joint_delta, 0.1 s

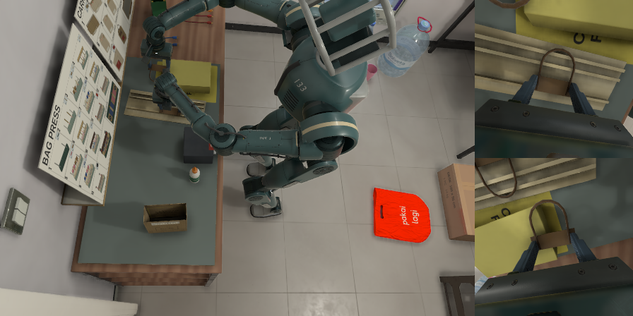R joints 82 37 -90 69 86 -83 -47, 568 -255 79, 0 0 -100, 98 -17 0, 63. L joints 75 -6 -87 50 81 -78 135, 524 -85 37, -2 -14 -99, -98 18 0, 63. Torso joints 387. Base. Camera 458 657 1259, -14 -39 -91, -99 7 12

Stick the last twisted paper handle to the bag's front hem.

R500500500501500500500497 L513505509514503484507497 B500500500
